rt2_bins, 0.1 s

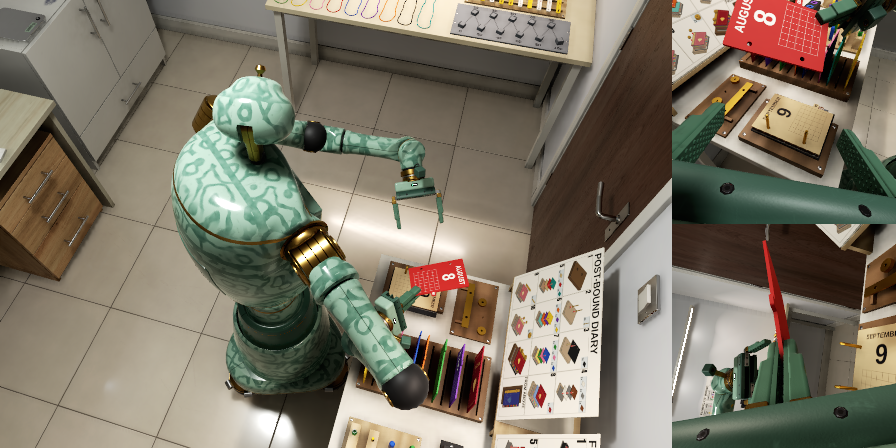R 285 -338 211, 98 17 -9, 0 -46 -89, 3. L 433 -167 200, -38 -81 -45, -85 49 -18, 110. Base. Camera -187 -711 1521, 27 44 -86, 84 -55 -2

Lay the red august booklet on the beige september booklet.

0 129 142 119 146 126 114 255 128 128 128 128 128 128 0 128 128 128
